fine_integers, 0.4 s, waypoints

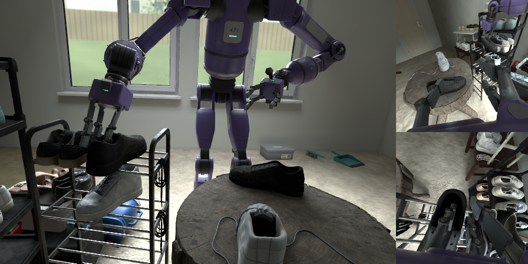R 604 -462 771, 40 -22 -89, -24 -96 13, 28. L 317 75 849, 73 -59 -34, -62 -79 6, 88. Camera 1234 -254 986, -96 9 -27, 8 100 5
60375,-46200,77054,28693,-3018,6468,2818,31727,7470,84939,21681,-7018,14878,8760

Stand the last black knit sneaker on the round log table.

60309,-46255,77041,28688,-3017,6479,17,31709,7478,84933,21676,-7018,14881,8759
